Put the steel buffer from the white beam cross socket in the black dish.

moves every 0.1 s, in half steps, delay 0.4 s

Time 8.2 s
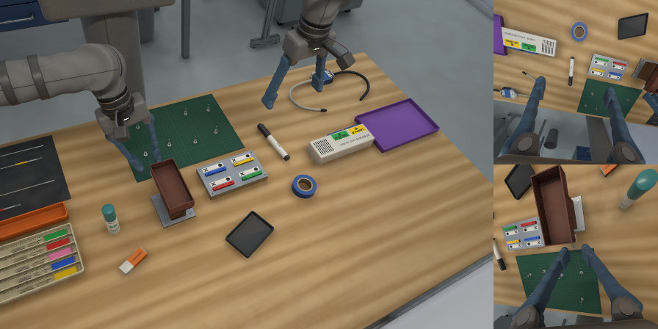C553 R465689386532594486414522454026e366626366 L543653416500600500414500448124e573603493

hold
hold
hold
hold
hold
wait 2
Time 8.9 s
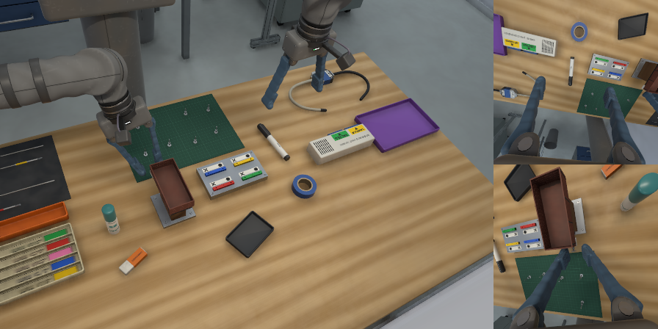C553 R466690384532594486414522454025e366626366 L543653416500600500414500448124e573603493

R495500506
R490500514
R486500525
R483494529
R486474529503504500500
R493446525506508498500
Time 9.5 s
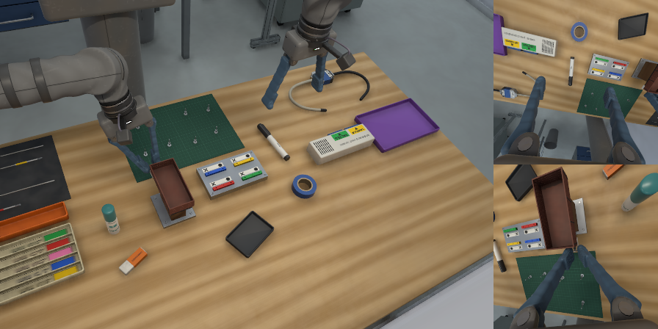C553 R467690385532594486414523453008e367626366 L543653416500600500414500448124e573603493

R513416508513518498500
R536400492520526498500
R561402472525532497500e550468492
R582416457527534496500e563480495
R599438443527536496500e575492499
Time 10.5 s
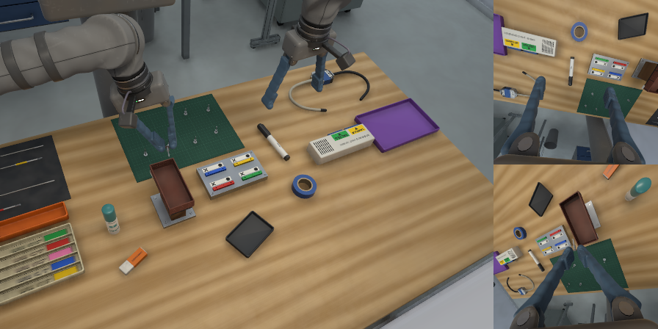C553 R479667383532595497406531483008e376618364 L543653416500600500414500448124e573603493

R614540432524536493500
R609552436524538493500
R604566439523538494500
R597578444523538494500
R584594453521536495500
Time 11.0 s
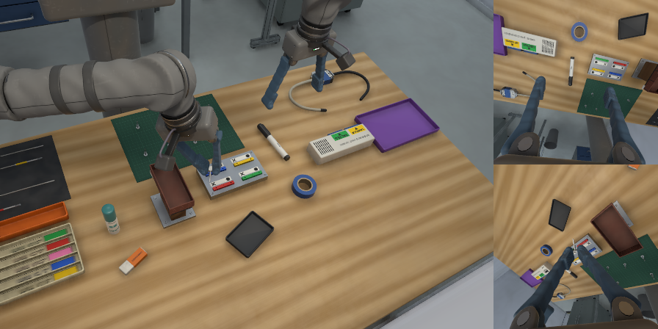C553 R503667369534594507407533514008e397620367 L543653416500600500414500448124e573603492

R567602463521534495500
R543596475517528496500
R523582484510522498500
R510560490
R504542495
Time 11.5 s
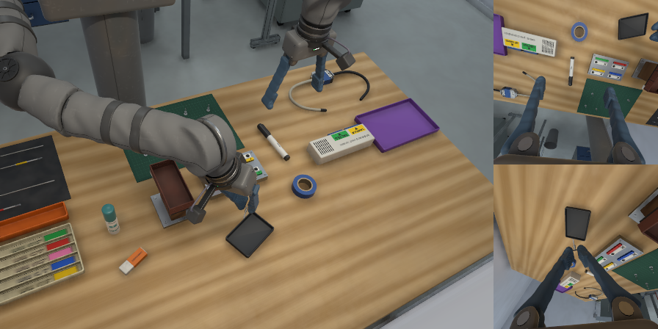C553 R525684357540590516416529546008e422626380 L543653416500600500414500448124e573603492

hold
hold
hold
hold
R496514498
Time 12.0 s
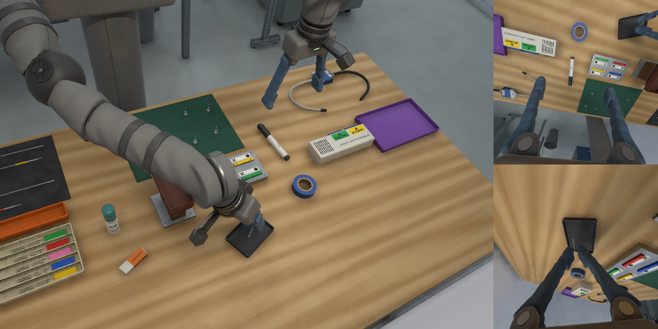C553 R528696355543589517422527556008e428629386 L543653416500600500414500448124e573603492

R496526498
R496530498
R497526500
R499520498
R499516498
hold
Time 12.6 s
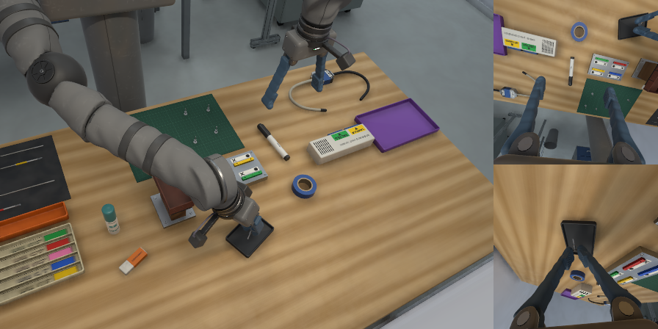C553 R528698355543589516421527555008e428631386 L543653416500600500414500448124e573603493

hold
hold
R501500502500500500510
hold
R500500500
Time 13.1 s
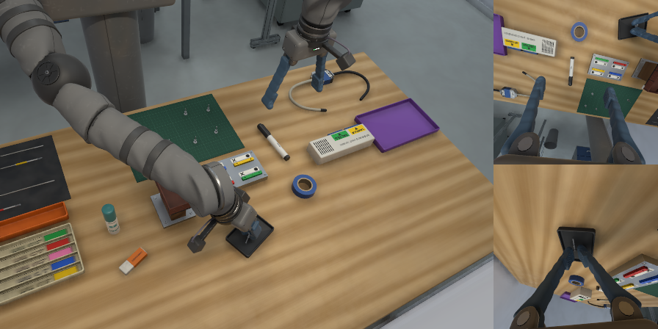C553 R527702355543589516422528556008e429632388 L543653416500600500414500448124e573603493

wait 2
R500500500
R500496500
R493480497e483506490
R487456495
R479422491
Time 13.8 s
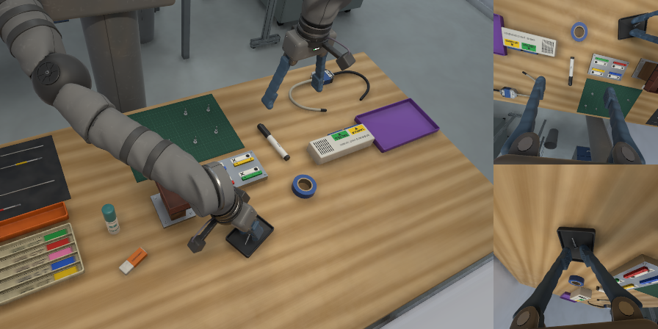C553 R527702355543589516422528556018e429632388 L543653416500600500414500448124e573603493

R473396490502500499540
R474384491502500499540
R475390493502500499540
R485424496500500500538
R492460499
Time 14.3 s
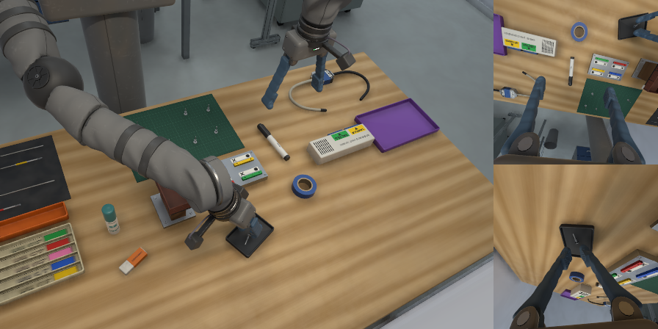C553 R525694354543589516422528556018e423631382 L543653416500600500414500448124e573603493

hold
hold
hold
hold
hold
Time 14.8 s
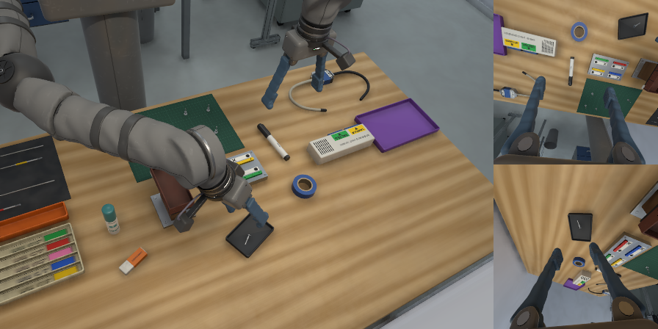C553 R522677353544589516422528556058e418625377 L543653416500600500414500448124e573603493

hold
hold
hold
hold
hold
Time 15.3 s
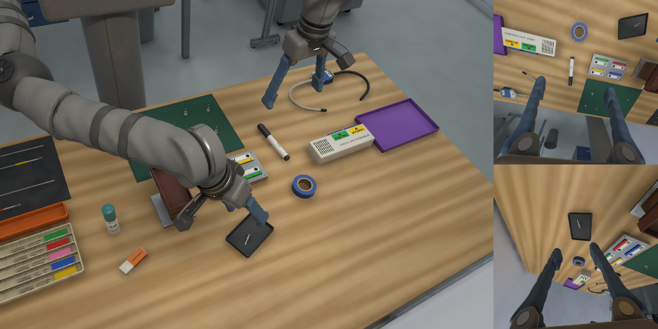C553 R521677353543589516422528556060e418625377 L543653416500600500414500448124e573603493

hold
hold
hold
hold
hold
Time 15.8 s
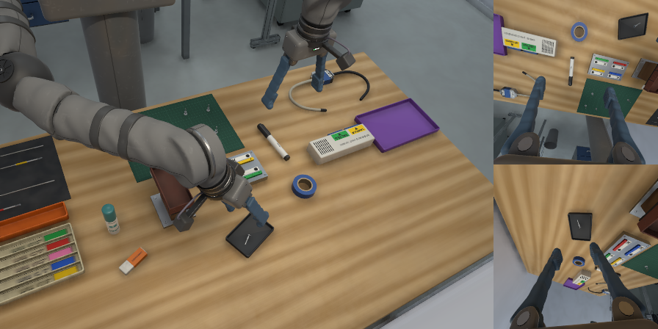C553 R521677353543589516422528556060e418625377 L543653416500600500414500448124e573603493

done
